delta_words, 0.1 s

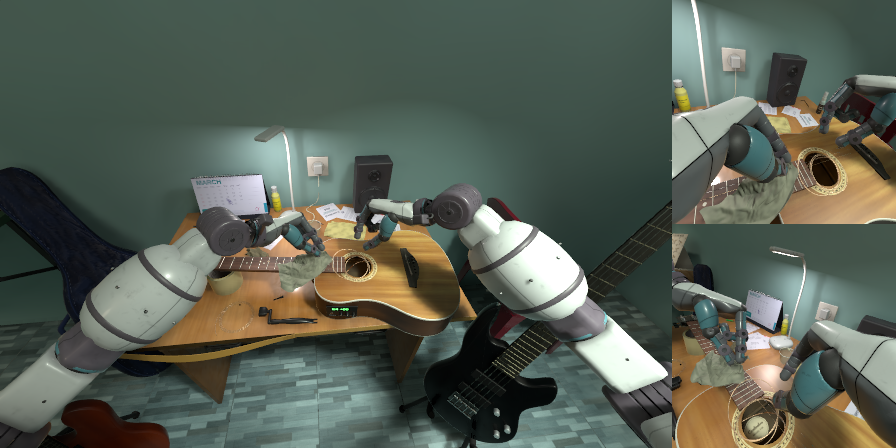R 76 465 487, -45 89 -6, -50 -20 84, 8, tips 21 38 153, 23 79 155, 9 54 93. L -49 480 467, 67 73 -9, -14 1 -99, 0, tips 13 -51 153, 25 -66 155, 9 -56 79. Base. Head -6 40. Camera 637, 0 64 76, 100 0 0

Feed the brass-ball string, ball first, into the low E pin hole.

R left 8 down 2 away 4 tipnear 2 cw 8 tipleft 1 open 1t500500500i501499500m500499500 L right 0 open 1t511475491i504524490m500500500 B500500500 E500500
